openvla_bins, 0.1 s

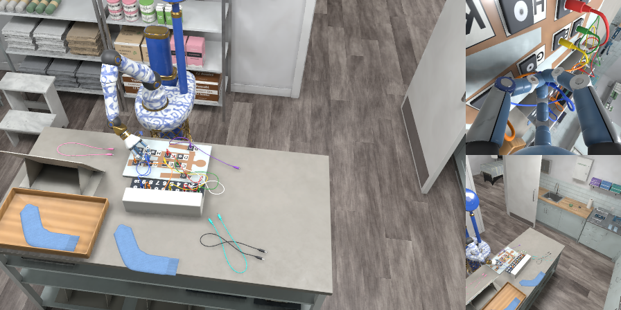R -459 15 2247, 65 74 19, 40 -11 -91, 1, tips 0 -5 143, 10 -1 144, -9 3 144. Base. Camera 1796, 1 -65 -76

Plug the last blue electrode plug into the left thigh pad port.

128 129 129 128 128 128 28 128 128 128 128 128 128 128 128 128 128 128 128
